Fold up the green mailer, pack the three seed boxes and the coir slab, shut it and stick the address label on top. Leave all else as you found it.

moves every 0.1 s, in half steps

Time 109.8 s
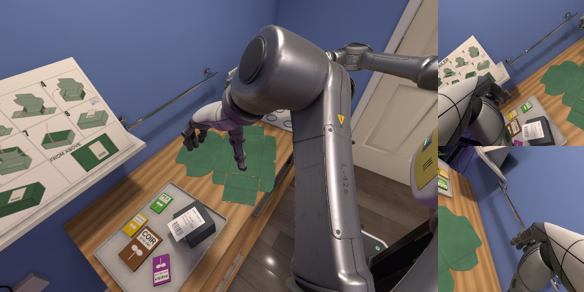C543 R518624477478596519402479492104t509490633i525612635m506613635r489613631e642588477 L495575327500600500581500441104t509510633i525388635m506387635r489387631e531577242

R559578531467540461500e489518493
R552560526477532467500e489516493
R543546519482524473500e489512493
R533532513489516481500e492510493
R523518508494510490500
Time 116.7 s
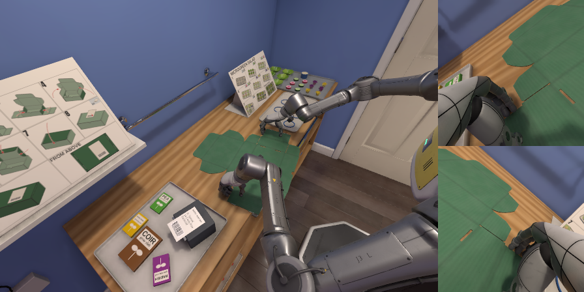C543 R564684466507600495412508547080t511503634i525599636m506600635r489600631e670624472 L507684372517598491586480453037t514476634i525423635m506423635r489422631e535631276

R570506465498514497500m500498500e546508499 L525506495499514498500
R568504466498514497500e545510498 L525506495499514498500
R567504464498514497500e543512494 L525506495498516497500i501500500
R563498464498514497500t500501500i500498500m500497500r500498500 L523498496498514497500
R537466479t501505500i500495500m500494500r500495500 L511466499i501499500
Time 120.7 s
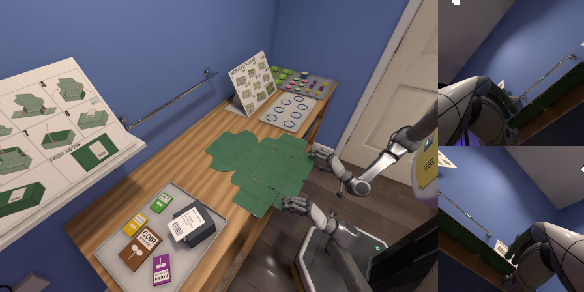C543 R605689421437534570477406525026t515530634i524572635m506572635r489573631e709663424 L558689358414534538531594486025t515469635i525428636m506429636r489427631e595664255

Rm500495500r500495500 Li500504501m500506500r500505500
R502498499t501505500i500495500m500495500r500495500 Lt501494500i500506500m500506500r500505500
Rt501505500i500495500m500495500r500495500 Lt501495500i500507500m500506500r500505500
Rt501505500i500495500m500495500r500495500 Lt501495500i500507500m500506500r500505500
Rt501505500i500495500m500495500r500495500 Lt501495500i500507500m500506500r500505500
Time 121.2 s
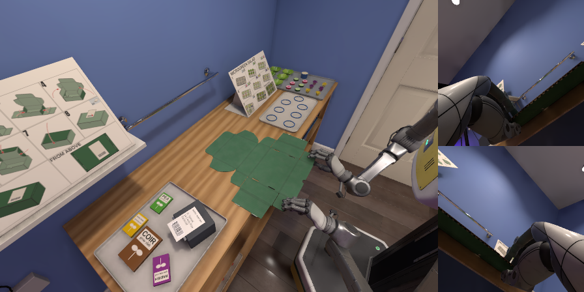C543 R604689422437534570477406525010t516538634i524564635m506564635r489564631e709663424 L558689358414534538531594486007t517461635i525437636m506438636r489436631e594664255

Rt501504500i500495500m500495500r500495500 Lt501495500i500507500m500506500r500505500
Rt501505500i500495500m500495500r500495500 Lt501495500i500507499m500506499r500505500
Rt501504500i500495500m500494500r500495500 Lt501493497i499506497m500503498r500506500
Rt500501500m500499500r500495500 Lt503476490i497513494m500506496r500508500
Rt501515494i499492496m500496497r500495500 Lt505463480i496520490m499510494
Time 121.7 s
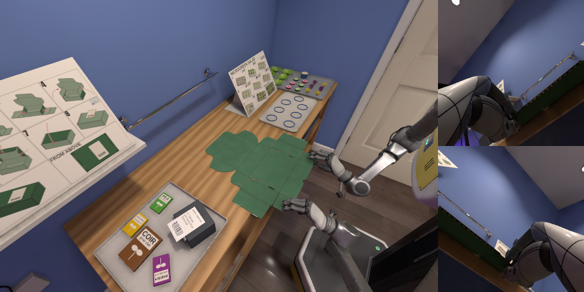C543 R604689422437534570477406525002t517541635i525559636m506559636r489556632e709663424 L558689358414534538531594486000t517457634i524441636m507442635r489444632e594664255

Rt504530485i497484492m500492495 Lt505461478i496523489m499512494r500507497
Rt505540477i496478488m499489493r500494497 Lt505462478i497524488r500508496
Rt505537479m499489494r500493497 Lt505463479i497524488r500507497
Rt504536480i496477489r500493497 Lt504463479r500505498
Rt504536480r500494497 Lt504463479
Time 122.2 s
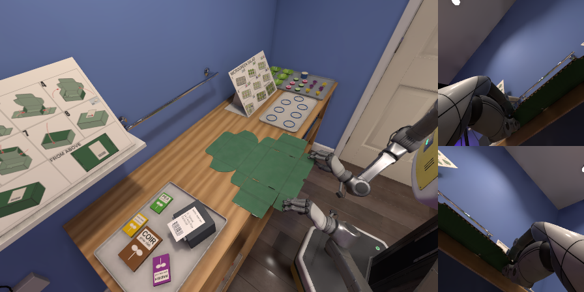C543 R604689422437534570477406525000t518545633i525559635m506557634r489554631e709663424 L558688358414534539531594486000t518456634i524441636m506443635r488446631e594664255

Rt504536479 Lt504463479r501506497
Rt504537479m499490495 Lt504463479
R501494497508500491500t504537479 L501494502490500506500t504463479
R498486497525500475500t504536479 L502486503469500515500t504463479
R497478495537498463500t504536479i495477488 L504478507453502522500t504463479
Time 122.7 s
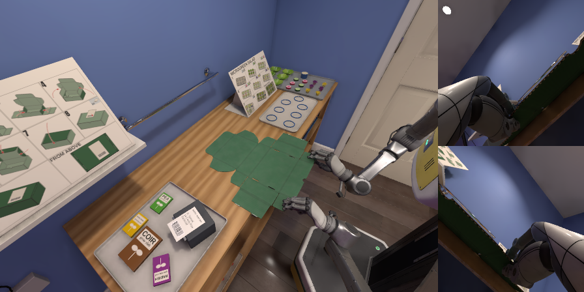C543 R604687422440533573466407514000t518545633i526559635m505557634r489554631e710662425 L558687358412533534524593473000t518456634i524442636m506443635r489446631e593663255

R496476493541498458500t504537479 L507476508448504525500t504463479
R493476492539496455500t504537479e508482530 L506474510447506523500t504463479
R488474491531492450500t504537479r500496498 L505474513444508516500t504463479m500510495
R483472491525490447500t504537479 L503472517441510510500t504462479
R482470489524490445500t504537479m501492496 L504470519440510509500t504462479i496523489r500504498
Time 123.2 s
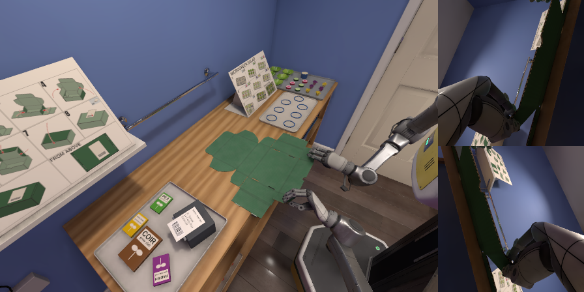C543 R602681422450533580430430486000t517544634i524558635m505556634r488553630e713657432 L558680361408533523508571430000t517457634i524442635m507444635r489447631e589659249

R481472490522486446500t504538479 L505472520440512504500t504462479i496522489m499509495e492492486
R477474492518482443500t504538479i497478489e499486526 L501474522440516500500t504461479
R476476495514480444500t504538479e489486529 L496476525441520497500t504461479
R475476496511480443500t504538479e475490528 L494476526441520494500t504461479
R474480494511478443500t504538479e458490535 L495478528443522493500t504461479e457500529
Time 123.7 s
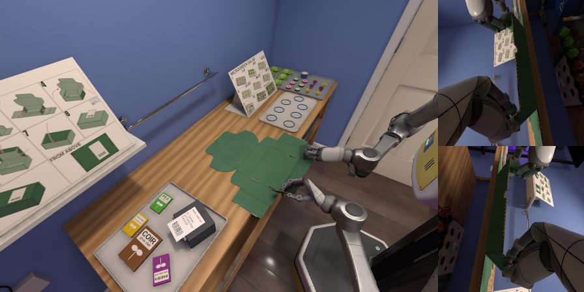C543 R596675421457544579410475465000t517543634i524558635m507557635r488553630e712654440 L556675366411543516495526403000t517457634i525443635m507444635r489447631e586658248

R472484495510474444500t504538479e443482549 L495482528444526490500t504461479e427490542
R470488496506472446500t504538479e429472561 L495488528446530489500t504461479i495520490e405480552
R471490498505470444500t504538479 L496490530446530489500t504461479
R475492496504468447500t504538479 L498490529447532488500t504461479r500506497
R476494495504466450500t504538479 L499494526452536488500t504461478
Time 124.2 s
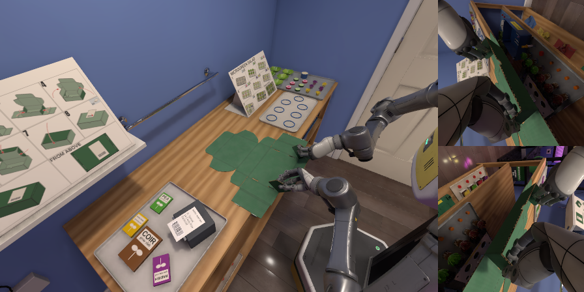C543 R589673421459558571422518440000t517543634i524558635m507557634r488553630e694645456 L554673373420557517467482407000t517458634i526443635m507444635r489446631e562652260

R478496494503464452500t503538479i497479490 L499496523454538487500t504461478
R478498494501462453500t503538479 L499496523455538486500t504461478r500505497
R481500495499462454500t503538479 L499498523457538485500t504460478
R482500496497460458500t503539479r501497499 L500500521459540484500t504460478
R484502495495458459500t503539479 L501500518462542482500t504460478r500503498
